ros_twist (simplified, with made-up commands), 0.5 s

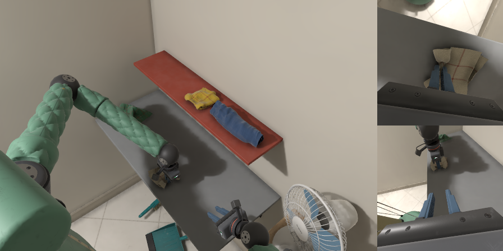R 581 36 156, -6 84 -53, 100 7 0, 28. L 561 341 14, 0 10 -100, -7 99 10, 6. Base. Camera 208 -330 1164, 39 57 -72, 82 -57 0

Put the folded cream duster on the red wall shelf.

right_twist: {linear: {x: 0.000, y: -0.001, z: 0.000}, angular: {x: 0.00, y: 0.00, z: 0.00}}
right_gripper: {position: 0.028}
left_twist: {linear: {x: -0.001, y: 0.006, z: 0.000}, angular: {x: 0.02, y: -0.01, z: 0.00}}
left_gripper: {position: 0.000}
cmd_vel: {linear: {x: 0.000, y: 0.000}, angular: {z: 0.000}}
